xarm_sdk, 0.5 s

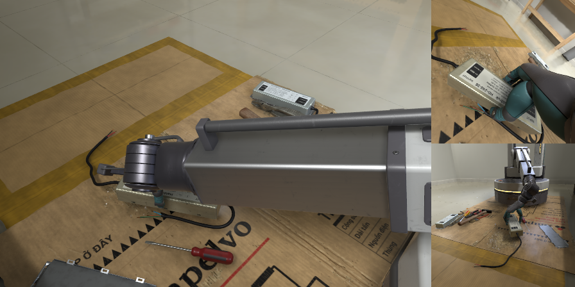R 734 163 72, 6 2 -100, 51 -86 1, 63, tips 16 11 123, 21 89 123, 4 87 123, -12 88 119, -28 94 102. Camera 325 434 655, 51 -53 -68, -72 -69 0
arm.set_servo_cartesian([733.5, 163.0, 72.1, 179.5, -3.4, 30.8])
arm.set_gripper_position(574)
arm.move_thumb(15.9, 10.6, 122.6)
arm.move_index(20.9, 89.3, 122.7)
arm.move_middle(4.1, 87.4, 123.3)
arm.move_ring(-12.2, 87.6, 119.4)
arm.move_little(-27.7, 94.0, 102.3)

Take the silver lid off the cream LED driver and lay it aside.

arm.set_servo_cartesian([757.6, 142.7, 60.1, 179.0, -3.3, 39.2])
arm.set_gripper_position(441)
arm.move_thumb(19.3, 57.3, 105.4)
arm.move_index(20.2, 65.4, 122.7)
arm.move_middle(4.2, 72.5, 121.1)
arm.move_ring(-11.7, 80.1, 119.3)
arm.move_little(-27.6, 90.8, 103.8)
